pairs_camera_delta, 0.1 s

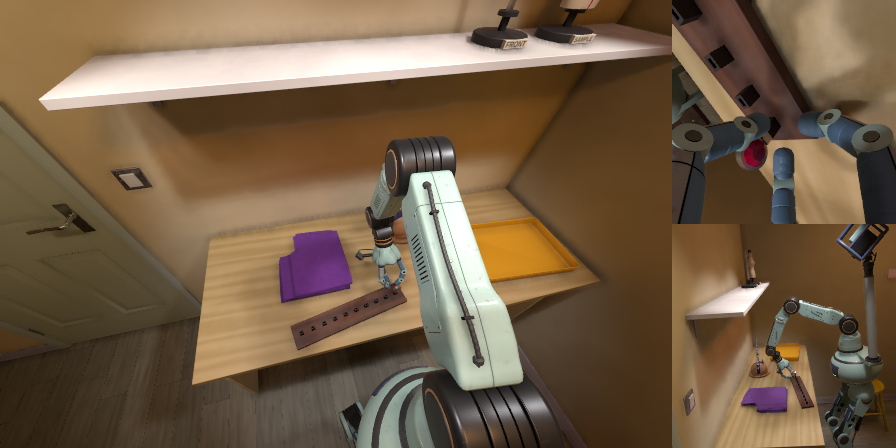R 191 203 868, 21 92 33, 63 -39 67, 26, tips 0 -21 147, 19 10 146, -18 10 146. Base. Camera 834, 0 -66 -76

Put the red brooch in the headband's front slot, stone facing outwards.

position x=+3 y=+4 z=+0 grip=+1 thumb thumb_x=+0 thumb_y=+0 thumb_z=+0 index index_x=+0 index_y=+0 index_z=+0 middle middle_x=+0 middle_y=+0 middle_z=+0
